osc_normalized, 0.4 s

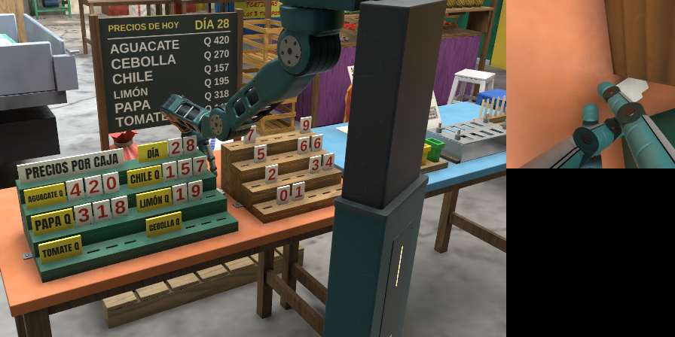R 532 -204 43, -39 -11 -92, -47 88 10, 30, tips 0 35 135, 15 9 162, -15 9 162. Base. Camera -473 965 709, 53 -75 -39, -81 -59 2

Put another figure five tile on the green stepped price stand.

[-0.247, 0.131, 0.006, 0.008, 0.318, -0.175, 0.59, 0.000, 0.000, 0.000, 0.000, 0.000, 0.000, 0.000, 0.000, 0.000, 0.000, 0.000, 0.000]
